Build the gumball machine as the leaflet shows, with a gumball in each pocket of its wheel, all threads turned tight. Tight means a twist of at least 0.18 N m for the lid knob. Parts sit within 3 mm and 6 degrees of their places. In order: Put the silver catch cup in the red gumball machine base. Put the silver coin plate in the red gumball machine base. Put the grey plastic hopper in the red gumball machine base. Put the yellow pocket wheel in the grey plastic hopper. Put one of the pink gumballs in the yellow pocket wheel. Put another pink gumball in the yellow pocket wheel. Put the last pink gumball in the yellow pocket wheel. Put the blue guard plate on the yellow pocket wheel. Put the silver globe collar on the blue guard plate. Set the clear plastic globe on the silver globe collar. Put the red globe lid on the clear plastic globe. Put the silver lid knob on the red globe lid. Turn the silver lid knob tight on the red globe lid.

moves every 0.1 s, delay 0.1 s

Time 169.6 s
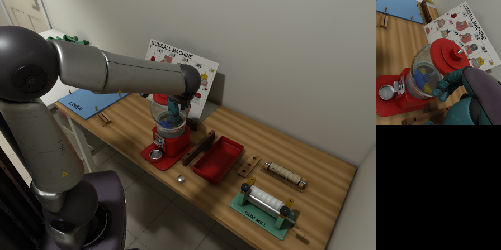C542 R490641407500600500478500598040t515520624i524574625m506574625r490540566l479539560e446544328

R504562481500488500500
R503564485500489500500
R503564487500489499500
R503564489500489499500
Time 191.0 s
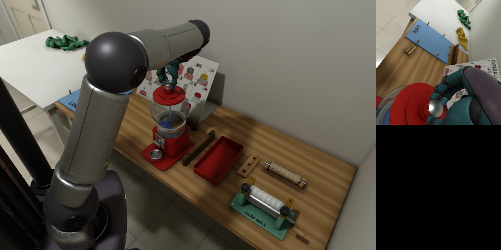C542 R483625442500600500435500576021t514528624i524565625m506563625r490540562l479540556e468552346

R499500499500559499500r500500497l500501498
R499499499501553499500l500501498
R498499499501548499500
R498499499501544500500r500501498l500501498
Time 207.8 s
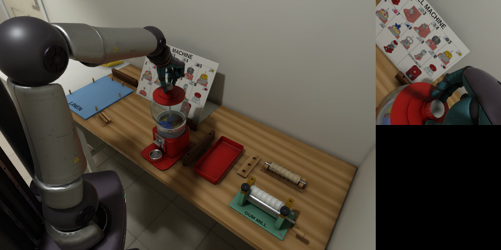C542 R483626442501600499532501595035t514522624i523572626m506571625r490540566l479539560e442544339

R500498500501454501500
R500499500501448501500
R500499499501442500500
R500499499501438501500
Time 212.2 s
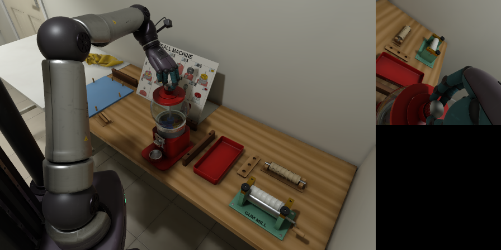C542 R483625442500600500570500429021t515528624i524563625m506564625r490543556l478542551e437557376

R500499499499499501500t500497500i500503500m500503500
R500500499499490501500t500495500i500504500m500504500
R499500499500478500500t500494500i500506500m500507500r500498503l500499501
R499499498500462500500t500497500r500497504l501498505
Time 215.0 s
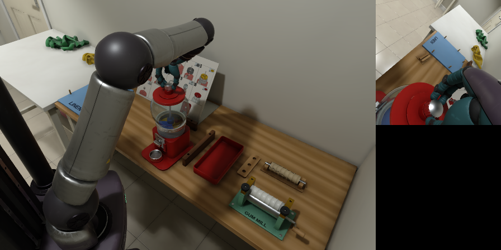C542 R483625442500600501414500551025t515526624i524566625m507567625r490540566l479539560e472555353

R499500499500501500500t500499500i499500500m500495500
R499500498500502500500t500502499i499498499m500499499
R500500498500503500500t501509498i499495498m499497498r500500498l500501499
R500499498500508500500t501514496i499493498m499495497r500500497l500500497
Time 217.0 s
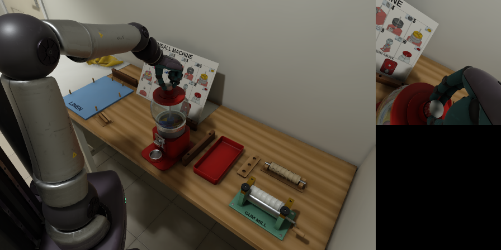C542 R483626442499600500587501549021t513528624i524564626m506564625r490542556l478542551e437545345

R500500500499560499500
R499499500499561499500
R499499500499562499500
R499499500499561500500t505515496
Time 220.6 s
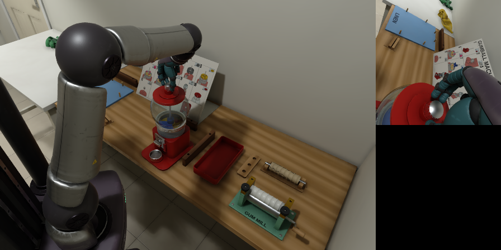C542 R483626442501600500441501581034t514522624i524571625m506572626r490540566l478539560e461549345

R500500498500465501500t501504501i500495500m500495500
R499500498500481500500
Rt501504500i500495500m500494500
Rt500506500i500495500m500494500
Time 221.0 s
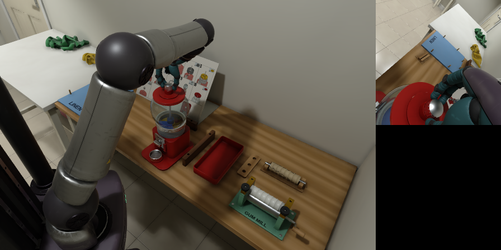C542 R483626442500600501415500552027t515525625i524567625m506567626r490540566l478539560e472555352

Rt500506500i500495500m500494500
R500499499500501500500t500500499i500497500m500494500
R500499499500502500500t501508498i499496499m500496498r500500499l500500499
R500500498500503500500t502519494i498491497m499492496r500500497l501500497
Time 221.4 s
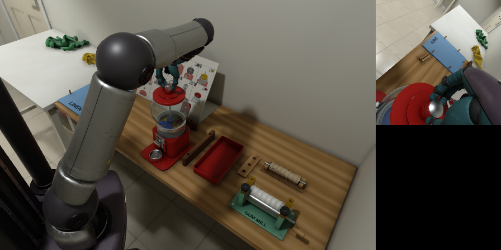C542 R483626442500600501415500552022t515527624i524564626m507563626r490540566l478539560e473556352

R500499498500507500500t503528490i497487495m499488493
R500499498500515500500r500500497l501501497
R499499499500525500500t503527490i498486495m500487494r500500497l501501497
R499499499500539500500i498485495r500500497
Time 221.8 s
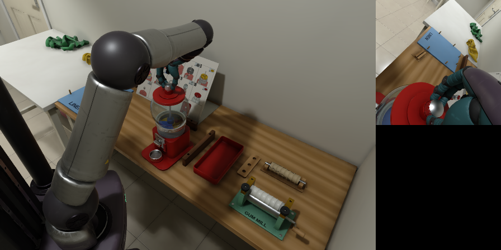C542 R483626442500600500421500562019t515529624i524564625m506563625r490540563l479540556e471554351

R499499499500549500500r500500497l500500498
R499499499500555499500r500500497l500500498
R499499499500555499500
R499499499500552499500r500501498l500501498
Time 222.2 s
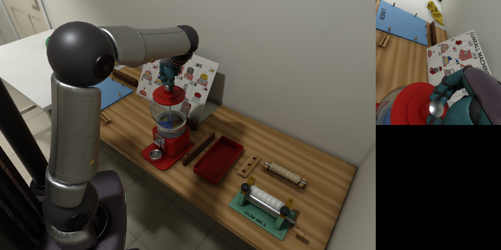C542 R483626442500600499476501597019t515529624i524563625m507563625r491540559l479540553e454546342

R499499499500549500500
R499499499501546500500e468495494
R499499499501544500500r499501499l500501499
R499499499500542499500e476499503
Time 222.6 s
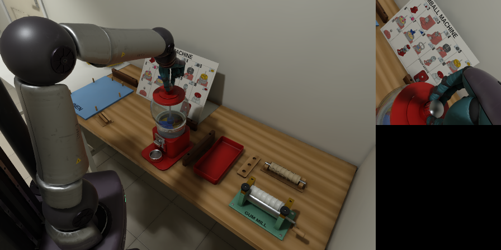C542 R483626442500600500533501594019t514529624i524563625m507563625r491541558l479541552e443544339

R499499499500542499500
R499499499500543499500t505527490r500501499e483501514
R499499500500547499500
R499499500500551499500
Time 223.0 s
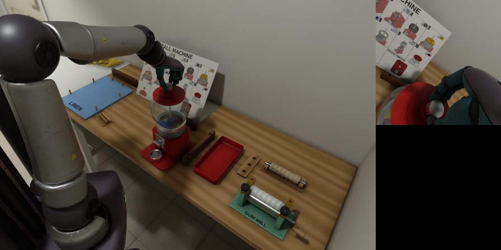C542 R483626442499600500575501566019t514529624i524563625m507563625r490542557l478542551e437544343

R500499500499549499500
R500499500499542499500
R500499500499534499500
R500499499499529499500
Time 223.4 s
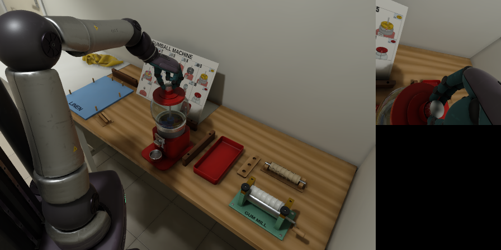C542 R483626442499600500597501523019t513529624i524562625m507563625r490542556l478542551e435546350

R500499499499527499500t508527490i497488496r500501499
R500499499499526500500
R499499499500526500500
R500499499500526500500
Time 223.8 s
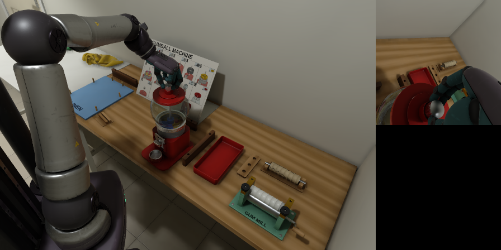C542 R483626442500600500600500491019t512529624i524562625m507563625r490543556l478542551e434548358

R500499499499526500500
R500499499499526500500t510527490i498487495m498486494
R499499499499527500500
R499499499499527500500
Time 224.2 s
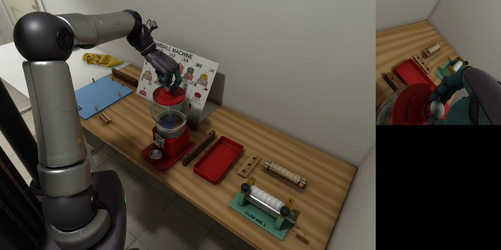C542 R483626442500600500592500461019t511529624i524562625m506563625r490543556l478542551e433552366

R500499499500526500500
R500499499500526500500
R499499498500521500500t513527490m500485494
hold
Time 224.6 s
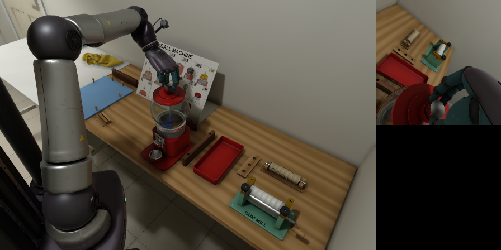C542 R483626442500600500574500433018t509530624i525562625m505563625r490543556l478542551e433557376

Rt516527490i497487496
hold
R500499500500501501500
Rt516527490i496485495m500487494
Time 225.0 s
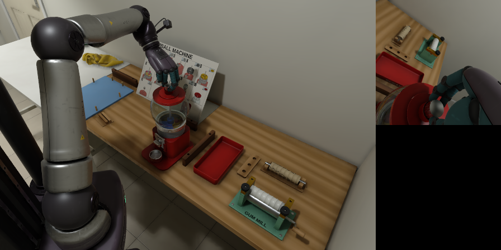C542 R483626442500600500571500430018t510530624i525563625m505562625r490543556l478542551e433558377

hold
Rt514526490m500488494
Rt508513497i498493498m500494498
Rt500499500i501500500m500501500
R500499500500501500500t500498500i501502500m500502500
Rt501496500i501504500m500504500
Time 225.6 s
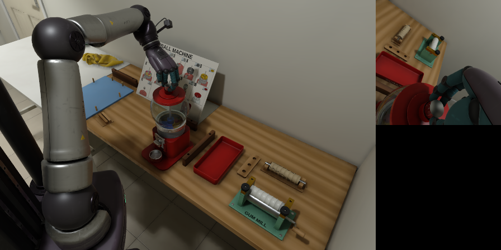C542 R483626442500600500570500429022t509528624i525564626m505564626r490543556l478542551e434558377

R500499499500496500500t503493500i500508499m500508499r500499502l500499501
R500499498500487500500t504493500i499507499m501508499r500499504l500499503
R500499498500474500500t504496501i499504500m501505500r500497505l500499503
R499499498500463500500t503500500m501501500r500499506l501498506
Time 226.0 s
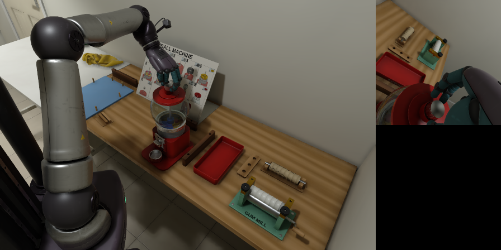C542 R483626442500600499576500435035t513522624i525571625m506572625r490542559l478541553e434557376

R499499499500460500500i499500500l500499504
R499499499501465500500t501503500i499499500m500499500r500500504l501499504
R499499499501476500500t501505500i499495500m500495500r500500503l500500503
Rt500504500i500496500
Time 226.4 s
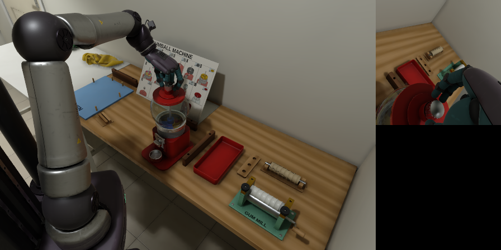C542 R483626442500600500597500477032t515524624i524570625m506571625r490540565l479539559e433550363

Rt500504500i500495500m500495500
R500500499500500500500t500503500i500495500m500495500
Rt500503500m500495500
R500500498500502500500t500499500i500495500m500501500
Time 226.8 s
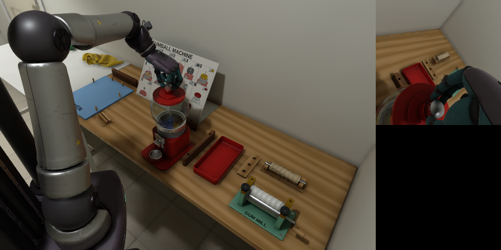C542 R483626442500600500598500480023t515527624i524565626m506566626r490540566l478539560e433550362

R500499498500503500500t501506499i500498499m500498499
R499499499500503500500t502517495i499493498m500493497r500500498l500500498
R499499499500504500500t502525491i498490496m499488495r500500497l501500497
R500499499500505499500t501519494i498491497m500491496
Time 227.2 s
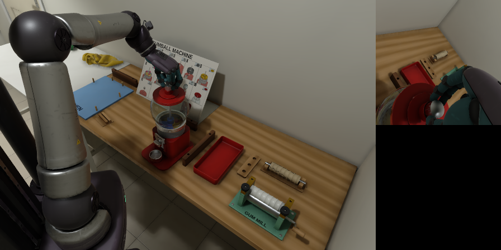C542 R483626442499600500597500477020t515529624i524564625m506565625r490540564l479539558e433550363

R500499498500506499500i498490497m500490497r500500497l501501497
R500499498500507500500t502518494m500490497r500500497
R500499498500511500500t503519494l500500498
R500499498500517500500t503520494i499490497r500500497l500500498
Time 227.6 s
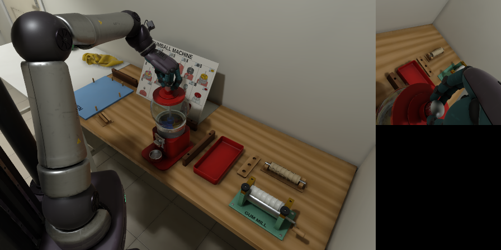C542 R483626442500600500595500468020t514529624i524563625m506565625r490540561l479540555e433551365

R500499498500522500500t504523492i498489496m499488495l500500498
R500499498500525500500t505526491i498488496m499487495r500501497l500501498
R500499498500526500500t507526490i498488496m499486494l500501498
R500499497500526500500t509526490r499501498
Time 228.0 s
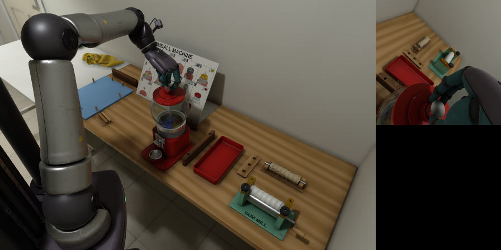C542 R483626443500600500585500447019t510530623i524562625m506565625r491541558l479540553e433554371

R499499497500521500500l500501498
R499499497500513500500t512526490r499501499
Rt514526490
hold
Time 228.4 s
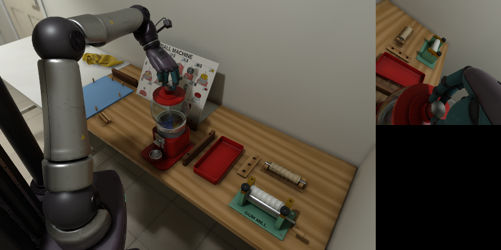C542 R483626443500600500572500430018t508530623i525560624m506565625r490542556l478542551e434558377

hold
Rt511519495i498493498m500489496
Rt503506499i499498499m500497499
Rt500499500i500501500m500501500
Rt500497500i500504500m499503500
Rt501495500i500506500m500505500l500500501
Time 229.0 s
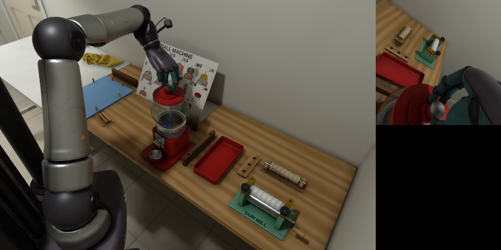C542 R483626442500600500571500430021t508528624i525562625m506566626r490542556l478542551e434558377

Rt504490500i500512500m500510500r500498503l500499501
Rt506492501i499511501m501507500r500498506l501498505
Rt505495501i499507501r500499505l500499504
Rr500500503l501498504
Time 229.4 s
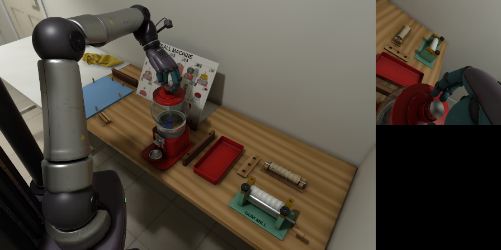C542 R483626442500600500571500429041t512519624i525574625m506575626r490540560l478540554e434558377

Rt502501500r500500502l501498503
R499497499t501495500i499506500m500506500r500500502l501499503
R499489499t501491500i499509500m500509500r500500502
R499480498r500500502
R498476495500497500500r500500502l500500501
